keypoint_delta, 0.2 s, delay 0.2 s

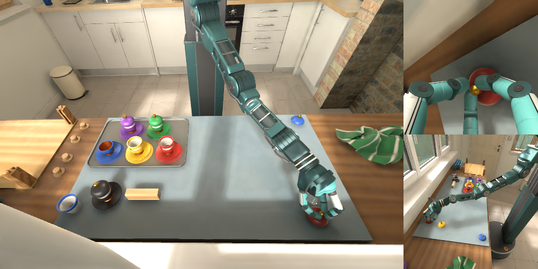R 343 570 178, 32 78 -54, -40 63 67, 11, tips 0 -11 150, 13 8 151, -12 7 151. Base. Camera 628, -3 75 66, 100 4 0

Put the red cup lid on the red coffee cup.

R499490501496507507504494493t500502499i492495495m509495495 B500500500
